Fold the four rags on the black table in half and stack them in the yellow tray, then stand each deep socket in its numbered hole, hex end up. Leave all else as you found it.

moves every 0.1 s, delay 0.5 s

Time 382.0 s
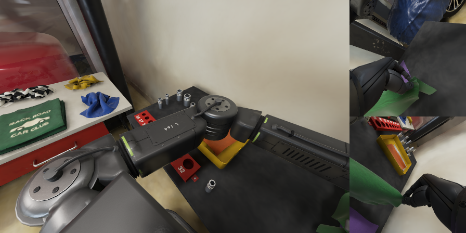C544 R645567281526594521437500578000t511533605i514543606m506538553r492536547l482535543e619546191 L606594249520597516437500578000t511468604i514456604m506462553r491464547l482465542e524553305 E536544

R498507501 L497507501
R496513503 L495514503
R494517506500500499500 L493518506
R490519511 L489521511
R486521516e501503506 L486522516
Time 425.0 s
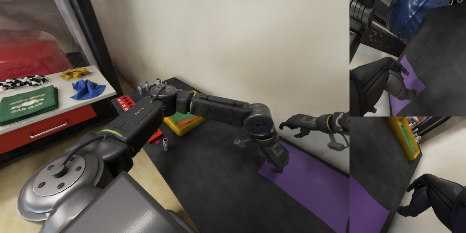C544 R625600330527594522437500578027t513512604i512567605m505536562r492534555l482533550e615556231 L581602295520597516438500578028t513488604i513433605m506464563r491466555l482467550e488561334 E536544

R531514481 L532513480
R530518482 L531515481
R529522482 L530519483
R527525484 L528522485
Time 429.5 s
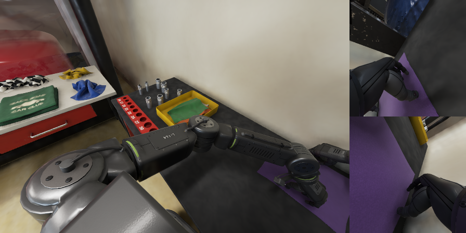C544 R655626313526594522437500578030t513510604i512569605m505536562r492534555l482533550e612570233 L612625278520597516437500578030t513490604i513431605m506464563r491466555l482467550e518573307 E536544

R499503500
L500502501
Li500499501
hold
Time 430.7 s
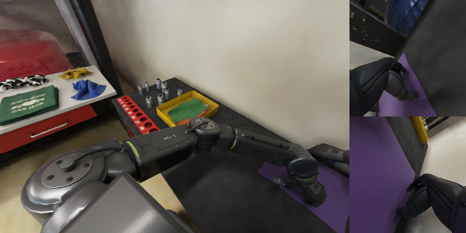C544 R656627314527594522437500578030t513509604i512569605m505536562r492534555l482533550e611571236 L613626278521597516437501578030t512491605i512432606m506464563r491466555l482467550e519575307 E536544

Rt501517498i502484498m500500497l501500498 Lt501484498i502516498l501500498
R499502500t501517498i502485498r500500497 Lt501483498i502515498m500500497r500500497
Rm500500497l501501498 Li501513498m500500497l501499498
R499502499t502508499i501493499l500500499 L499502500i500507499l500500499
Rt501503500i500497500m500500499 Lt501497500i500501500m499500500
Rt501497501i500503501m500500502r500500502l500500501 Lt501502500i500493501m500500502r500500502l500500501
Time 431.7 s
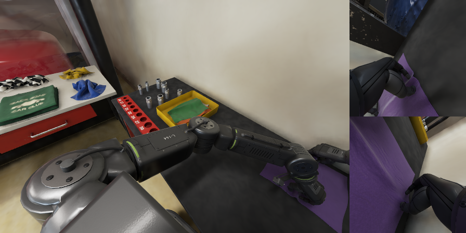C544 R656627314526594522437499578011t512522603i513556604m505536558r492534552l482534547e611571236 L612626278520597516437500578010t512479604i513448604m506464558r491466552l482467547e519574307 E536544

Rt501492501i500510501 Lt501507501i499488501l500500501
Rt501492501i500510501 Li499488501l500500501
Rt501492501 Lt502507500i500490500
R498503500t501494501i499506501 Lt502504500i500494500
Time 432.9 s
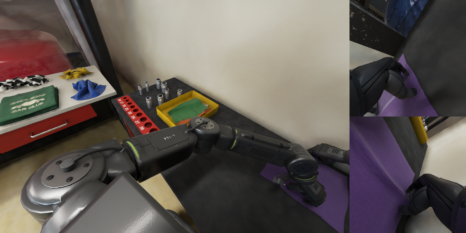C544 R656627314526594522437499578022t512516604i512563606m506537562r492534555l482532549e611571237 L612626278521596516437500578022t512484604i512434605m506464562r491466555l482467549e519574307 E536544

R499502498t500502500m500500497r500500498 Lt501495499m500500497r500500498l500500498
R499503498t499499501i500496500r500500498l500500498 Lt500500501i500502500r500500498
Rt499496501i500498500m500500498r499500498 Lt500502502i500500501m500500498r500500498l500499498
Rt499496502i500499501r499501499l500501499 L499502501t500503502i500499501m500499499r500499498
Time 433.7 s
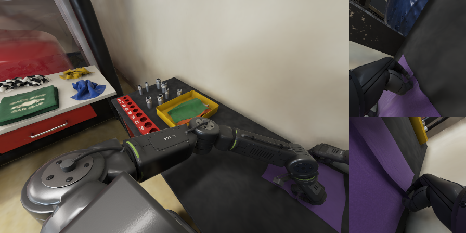C544 R656627314526594522437499578000t513532602i513551604m506537555r492534550l482533545e610571237 L613627278521597516437500578000t513467602i513450603m506464555r492467550l482467545e519575306 E536544

Rt500498501i500501500r500500502 Lt500505501i500497501m500500502r500500502l500500501
Rt500496501i500503500m500499503r500500503l500500501 Lt499507502i499496502l500500501
Rt500494501i500504501m500499503l500500501 Lt499508502i499495502m500500502l500500502
R499503499t500493501i500504501m500499503l500500501 Lt500508502i499494502r500500502l501502503
Rt500492501r500500502l500500501 L499503501t500509501i499493501m499500502
Rt500492501i499505501m499500502l500500501 Lt500510501i499492501r500500502l500501502
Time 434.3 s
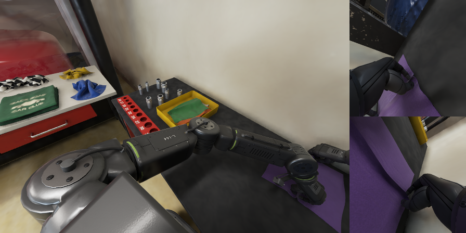C544 R656627314526594522437499578002t513529603i513551605m506537557r492534551l482534546e611571237 L613627278521596516437501578000t513468603i513450604m506463556r492465550l482466545e519575307 E536544

R499504499i499506501l500500501 Lt500510501i499491501m500500502r500500502l500500501
Rt501497501i500503501m500501501l501499502 Lt500505501i499494501m500500503
Rt501505499i500496499m500501500l501499501 Lt501496500i500502500m500500502
R499503500t502511497i502490497m500500498r500500497l501500499 Lt502490498i501508498m500500498r500500498l500499498
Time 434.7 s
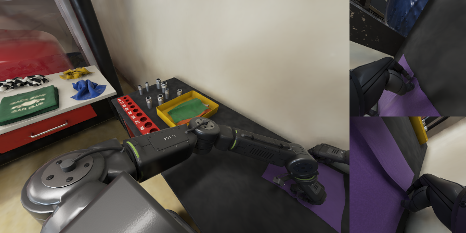C544 R656627314526594522437499578004t512527604i513552605m506536560r492534554l482534547e611571237 L613627278521597516437501578002t512471603i513450604m506463559r492466553l482467548e519575307 E536544

Rt502514496i502487496m500500497 Lt502486497i502511497l501500498
Rl501500498 Lt502487496l501500498
Rm500500497r500500498l500500498 L500502499i501506498m500500497r500500498l501500498
Rt500501500i501494498m500500497r500500498 Lt502494498i500501500r500500498
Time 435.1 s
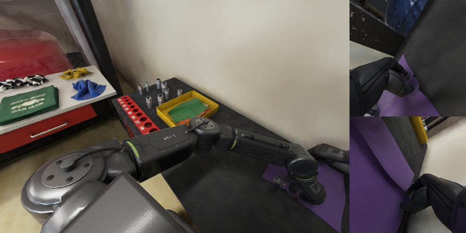C544 R656627314526594522437499578007t512525604i513553605m505536562r492534555l482533549e611571237 L613627278521597516437500578006t512475603i513448604m505463562r492466555l482468549e519575307 E536544

Rt500499501i501497499r500500498l500500498 Lt501497500i499499501m500500497r500500498l500500498
R500503497t499497502i500498500m500500497r500500498 Lt501499500i499497501m500500497r500500498l500500498
Rt499496501i500499500m500501498r500501498l500501498 Lt501500501i499496502m500500498l500499499
Rt500496501i500500501m500501500r500501499l500501500 Lm500500501r500499499
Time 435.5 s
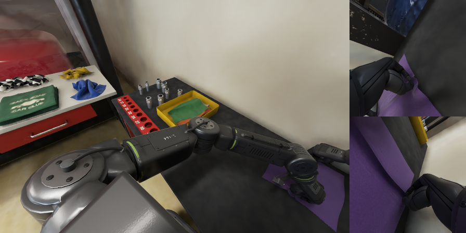C544 R656627314526594522437499578000t514535601i514548604m505536559r492534552l483533547e610571237 L612627278520597516437500578000t512469603i514456602m505463559r492466553l483467547e519574306 E536544

Rt500497501m500500502r500501501l500500501 Lt501501501i499496502r500499501l500499501
Rt500497501m500500503r500500502l500499502 Lm500500503r500500502l500500502
Rm500500503r500500503l500499502 Lm500500503
Rt500501500i500498499m500500503l500499502 Lt501498500i499498501r500501502l500501502
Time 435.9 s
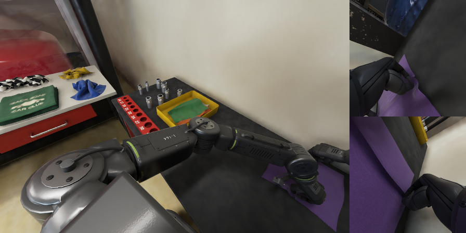C544 R656627314526594522437499578000t513533603i513549604m505536556r492534550l482534545e610571237 L612627278520597516437500578000t512469603i514455603m505463555r492466550l482467545e519574307 E536544

Rt500505499i501493498m500500501 Lt502494498i501502499
R500503498t501510497i502489496m500500499r500500499l501501499 Lt502490497i501506498m500500498r499499498l500500499
Rt501512496i502487495m500500497r500500498l501501498 Lt502491497i501505498r500500498
Ri502487495 Lt502491497i501506498r500500498
Rm500500497r500500498l500500498 Lt502488496i501509497m500500497r500500498l501499498
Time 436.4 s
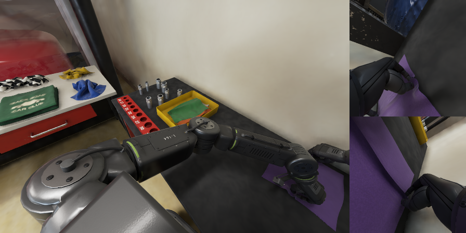C544 R656627314526594522437499578001t513530604i513550605m506537558r492535551l482533546e611571237 L613627278520597516437500578000t512470604i514454604m506463558r492466552l482466547e519574307 E536544

Rr500500498
Rm500500498l500500498 L499501500t502487496r500500498l500499498
Rm500500498r500500498 Li502509496m500500498r500499498
Rm500501498l500501499 L499502500l500500499
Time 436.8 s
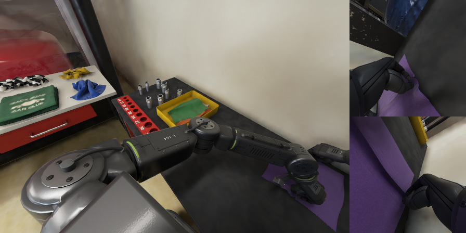C544 R656627314526594522437499578000t513535602i513548604m506537558r492535551l482534546e610571237 L613627278520597516437500578000t512468603i514455604m506463558r492465551l482467546e519574306 E536544

Rr499501498l500501499 Lt503486495i502510496m500499498l500499499
Lr500499499
hold
Rr500501500
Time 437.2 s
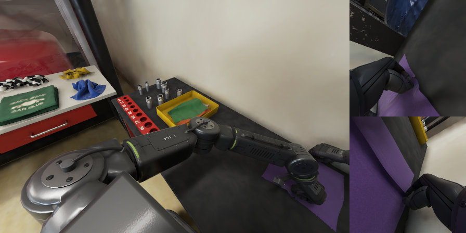C544 R656627314526594522437499578000t513535602i513548604m506537554r492535549l482534544e610571237 L612626278520597516437500578000t512468604i514456604m506463555r492465548l482465544e519574307 E536544

Lt502486495
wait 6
R499501498 L499501500
R499500497 L499500500
R499497497499501499500 L499497500
R499494497 L499494500
R498491497 L499491500500501500500
R497488498500500499500t501505498i502490497 L498488499t502491497i501507498
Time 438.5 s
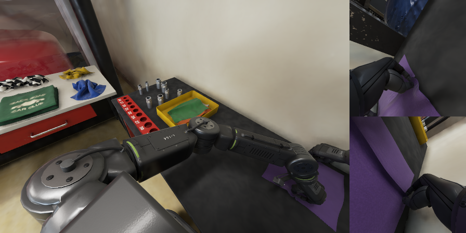C544 R656627314526594522437499578000t513535602i513548604m506538553r491536547l482535543e610571237 L612626278521596516437500578000t512468604i515455604m506462553r492464547l482465543e519574307 E536544

R496486499t500501500i501494499 L497487499t501495498i500503499
R497486499t500500501i500496499 L497487499t501494498m500501501r500500501l500501501
R497486499t500502500i500496499m500500501r500500501l500500501 L497487500
R498486498i500495498 L498487500m500501502
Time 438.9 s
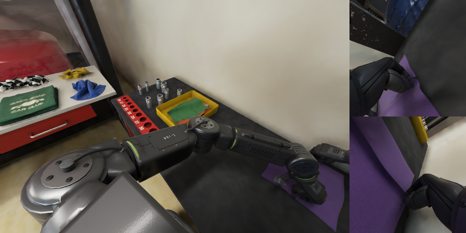C544 R656626313526594521438500578000t513535602i514548604m506538553r491536547l482535543e611570235 L612626278520597516437500578000t512468604i515455604m506462553r492464547l482465543e518574307 E536544

R497487498i501495499r500499501 L498488500i500504499
R497488498m500500501 L498489499
R497491499 L497491499
R498493499t501505499i501495498 L498493499
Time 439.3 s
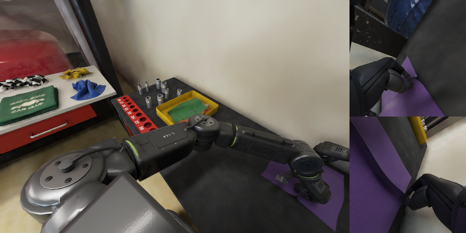C544 R655622313527594521438500578000t513533603i514546605m506538553r491536547l482535543e613569232 L612622278520597516438500578000t512468604i514455604m506462553r492464548l482465543e518572308 E536544

R498495499t500505499 L498495500
hold
hold
hold
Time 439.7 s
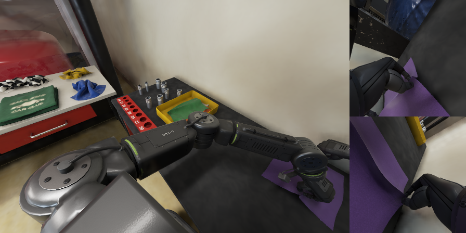C544 R655619313527594521438500578000t513533604i514546605m506538554r492535548l481535544e614567230 L611618278520597516438500578000t512468604i514455605m506463555r492464548l481465544e518571309 E536544

hold
R498496500 L498497499
R498493500 L498494499r500501501
R497489500 L498489499
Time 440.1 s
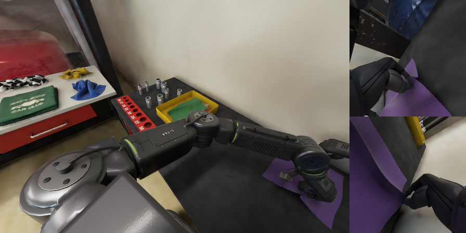C544 R655617313527594521438500578000t513533604i514546605m506538554r492535549l481535544e614567229 L611617278520597516438500578000t512468604i514455605m506463555r492464548l481465544e518570309 E536544

R497485499 L498485500
R497481499 L498481500
R497477499 L497478499
R497475499 L497476499
R496474499 L497475499500499500500
R496474499 L497475499e502485502
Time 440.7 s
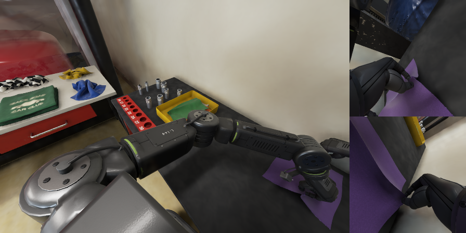C544 R655616313527594521438500578000t513533604i514546605m506538554r492535549l481535544e614566229 L611616278520597516438500578000t512468604i514455605m506463555r492465549l481466544e518569309 E536544

R497474499 L497475500e502484502
R496474500 L497475500e500479503
R496474499 L496474500e500478503
R495474500 L495475499e500478503
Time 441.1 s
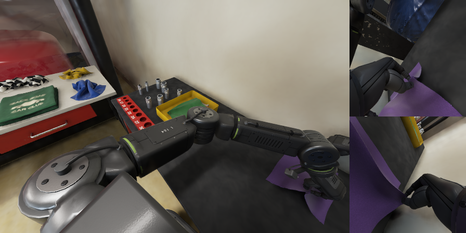C544 R655610313527594521438500578000t513533604i514546605m506538554r492535549l481535544e615563228 L611610278520597516438500578000t512468604i514455605m506463555r492465549l481466544e518566310 E536544

R494475499e501487499 L494475499
R492475499 L492476499
R490476499 L490476499
R487476500 L488477499
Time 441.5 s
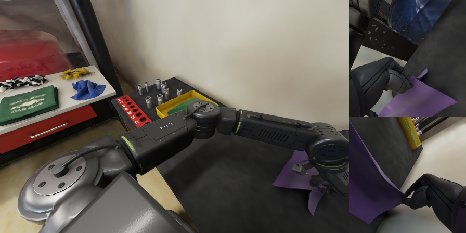C544 R654602313527594521438500578000t513533604i514546605m506538554r492535549l481535544e616560227 L610602278520597516437500578000t512468604i514455605m506463555r492465549l481466544e518561312 E536544

R485478500 L486478500
R484479499 L484479500e491485509
R483480499 L483480500e490480509
R481481499 L481481500
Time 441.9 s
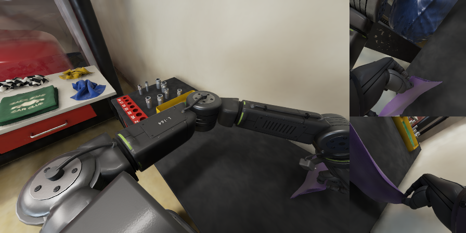C544 R653595313527594521438501578000t513533604i514546605m506538554r492535549l481535544e617556225 L609594277520597516437500578000t512468604i514455605m506463555r492465549l481466544e517554313 E536544

R480482500 L480482500t502493498i501505498
R478485500 L478484500t502492498i501506498m500499499r499499499
R477487500e501494493 L478487500t502491497i501508497
R476489500e502493495 L476489500t502489496i502510496r500499498l501499499
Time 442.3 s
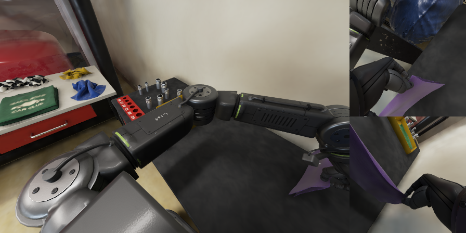C544 R650589313527594521438500578000t513533604i514546605m506538554r492535549l481535544e617553223 L606589277520597516437500578000t512467604i514455605m506463555r492465549l481466544e515550316 E536544

R475491500e501495493 L475491501t502488495i502511495m500500499
R474493501e501496496 L474493501t502486495i502513495
R474495501e501498497 L474496501
R474495501e501497498 L475496501t503487495
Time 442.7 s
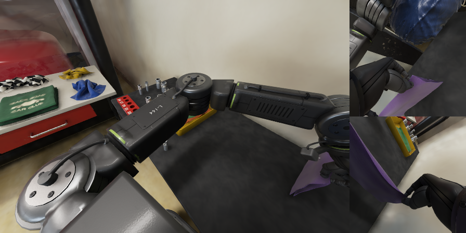C544 R644582313527594521438501578000t513533604i514546605m506538554r492535549l481535544e618551220 L600582278520597516437500578000t512467604i514455605m506463554r492465549l481466544e510544319 E536544

R475495501 L475496501t503486495
R476496501 L476496501
R479496501 L479496501
R482497501 L483497501i503513494
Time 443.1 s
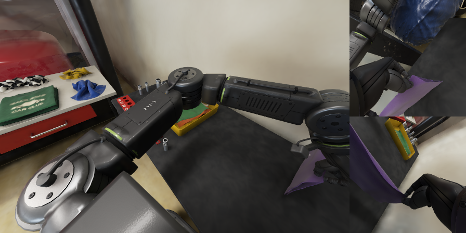C544 R637580313527594521438501578000t513533604i514546605m506538554r492535549l481535544e619549218 L593579278521596516437500578000t511466604i514455605m506462553r492464547l482465543e505542324 E536544

R486498500 L487498500
L491499500t502490497i501509497
Lt501494498i498505498
Lm500500501r500500501l500501501
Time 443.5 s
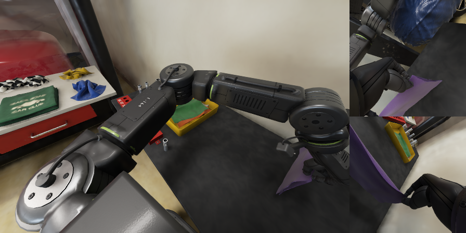C544 R629579313527594521438501578000t513533604i514546605m506538554r492535549l481535544e619549216 L586579278520597516437500578000t511466604i514455605m506462553r492464547l482465543e500541327 E536544

R498499500 Li500506498
hold
hold
Lm500500501r500501500
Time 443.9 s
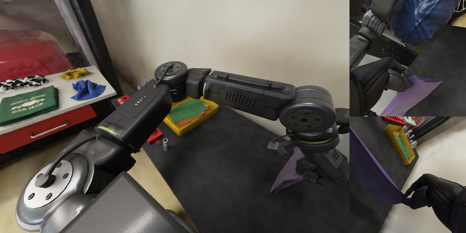C544 R625578314527594521438500578000t513533604i514546605m506538554r492535549l481535544e619549215 L582578278520597516437500578000t513466604i518455605m506462553r492464547l482465543e496541329 E536544

hold
hold
hold
hold
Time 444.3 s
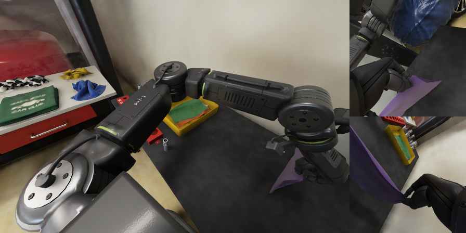C544 R624578314527594521438500578000t513533604i514546605m506538554r492535549l481535544e619549215 L581578278520597516437500578000t511466604i514455605m506462554r492464548l482466544e496541329 E536544

hold
hold
hold
hold
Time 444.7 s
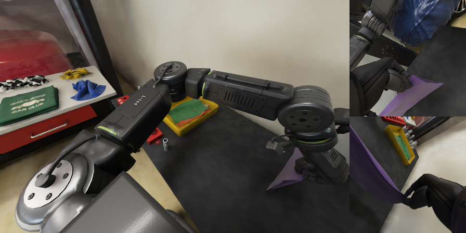C544 R624578314527594521438500578000t513533604i514546605m506538554r492535549l481535544e619549215 L581578278520597516437500578000t511466604i514455605m506462555r492465548l482466544e496541329 E536544

hold
hold
hold
hold
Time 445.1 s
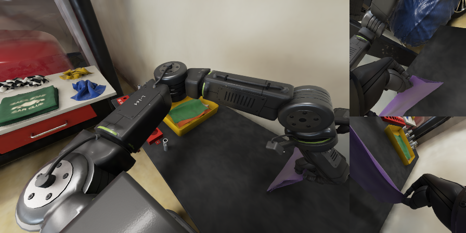C544 R624578314527594521438500578000t513533604i514546605m506538554r492535549l481535544e619549215 L581578278520597516437500578000t511466604i514455605m506462555r492465548l482466544e496541329 E536544

hold
hold
hold
hold
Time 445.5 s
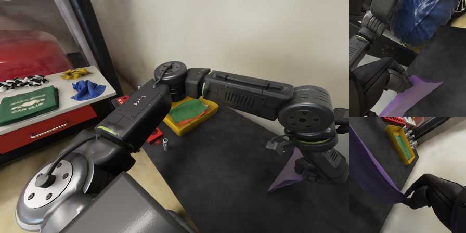C544 R624578314527594521438500578000t513533604i514546605m506538554r492535549l481535544e619549215 L581578278520597516437500578000t511466604i514455605m506462555r492465548l482466544e496541329 E536544

hold
B501502500
B502508500
B505518500
B507528501
B510538501
B512546502
B514553501
B516559501
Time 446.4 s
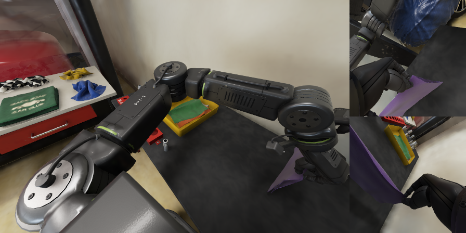C544 R624578314527594521438500578000t513533604i514546605m506538554r492535549l481535544e619549216 L581578279520597516437500578000t511466604i514455605m506462555r492465548l482466544e496541330 E536544

L499499499 B517564501
B518568502
B518570502
B519570502
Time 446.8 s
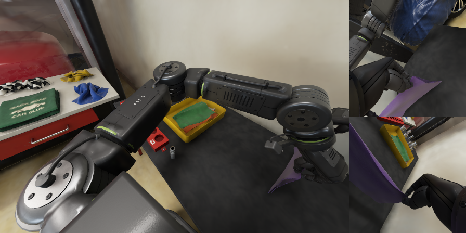C544 R624578314527594521438500578000t513533604i514546605m506538554r492535549l481535544e619549216 L580578279520597516437500578000t511466604i514455605m506462555r492465548l482466544e495541330 E536544

B518569502
B518567502
B517564502
B516559502
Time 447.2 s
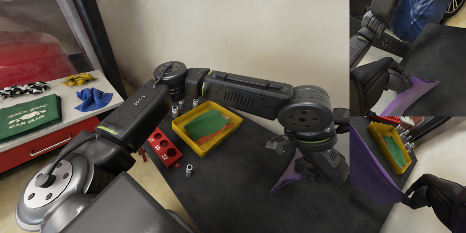C544 R624578314527594521438500578000t513533604i514546605m506538554r492535549l481535544e619549216 L581578279520597516437500578000t511466604i514455605m506462555r492465548l482466544e496541330 E536544

B514553501
B512545501
B509537501
B507528501
